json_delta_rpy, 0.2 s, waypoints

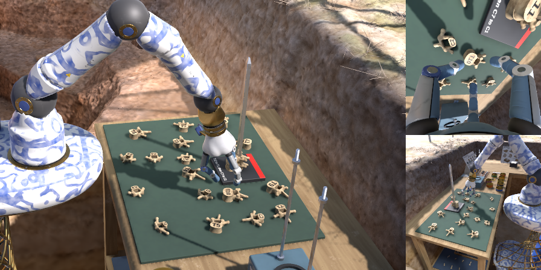R 559 -79 88, 27 -5 -96, 95 -16 27, 60, tips 0 -28 147, 37 22 147, -37 21 147. Base. Camera 47 -1475 1110, 25 82 -52, 96 -26 6

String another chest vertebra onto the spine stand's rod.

{"arm": {"position": {"x": 1.1, "y": -4.1, "z": -13.5}, "rotation": {"roll": -0.2, "pitch": -0.1, "yaw": 0.0}, "thumb": {"thumb_x": 0.0, "thumb_y": 0.7, "thumb_z": -0.6}, "index": {"index_x": 0.3, "index_y": 0.2, "index_z": 0.0}, "middle": {"middle_x": 0.2, "middle_y": 0.5, "middle_z": 0.1}}, "base": {"forward": -0.1, "left": -0.1, "turn_left": 0.0}}
